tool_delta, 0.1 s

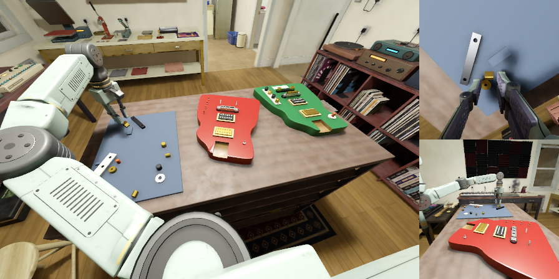R -397 398 496, 0 100 0, -42 0 -91, 27. Base. Head -14 48. Camera 466, 0 74 67, 100 0 0

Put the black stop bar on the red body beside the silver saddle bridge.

R506493500500500507500 E500500
